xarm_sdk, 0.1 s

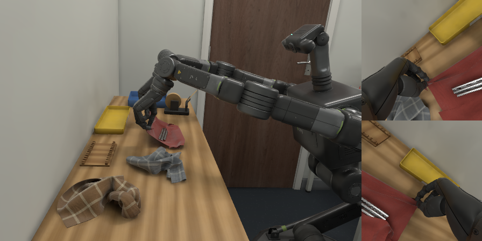R 727 -214 877, -17 1 -98, 98 -2 -17, 0, tips 18 47 122, 26 55 125, 3 47 121, -10 43 56, -22 42 51. L 729 8 877, -17 0 -99, -99 2 17, 0, tips 18 -45 122, 27 -54 126, 5 -44 121, -10 -43 56, -22 -42 51. Base. Camera 710 984 1231, -9 -94 -32, -100 8 6
right.set_servo_cartesian([726.6, -214.4, 877.2, -170.1, -0.4, 88.7])
right.set_gripper_position(0)
right.move_thumb(17.7, 47.2, 121.6)
right.move_index(25.9, 55.4, 124.9)
right.move_middle(2.7, 47.1, 121.0)
right.move_ring(-10.2, 42.9, 56.2)
right.move_little(-22.2, 42.1, 51.3)
left.set_servo_cartesian([728.7, 7.9, 877.4, 170.3, -0.3, -91.3])
left.set_gripper_position(0)
left.move_thumb(17.6, -45.2, 122.1)
left.move_index(26.9, -53.9, 126.3)
left.move_middle(4.8, -43.5, 120.6)
left.move_ring(-10.1, -42.6, 56.2)
left.move_little(-22.1, -41.5, 51.2)
base.move(0.0, 0.0, 0.0)

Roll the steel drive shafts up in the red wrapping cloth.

right.set_servo_cartesian([726.4, -216.0, 877.7, -170.2, -0.3, 88.5])
right.move_thumb(19.6, 71.9, 107.6)
right.move_index(20.1, 40.1, 118.1)
right.move_middle(4.9, 40.8, 117.4)
right.move_ring(-10.3, 42.3, 56.6)
right.move_little(-21.9, 42.0, 51.2)
left.set_servo_cartesian([728.9, 9.2, 877.5, 170.4, -0.1, -91.3])
left.move_thumb(19.3, -71.9, 107.2)
left.move_index(18.6, -34.1, 117.2)
left.move_middle(5.1, -35.6, 115.8)
left.move_ring(-10.2, -42.8, 56.0)
left.move_little(-21.7, -41.5, 51.2)
base.move(0.0, 0.2, 0.0)
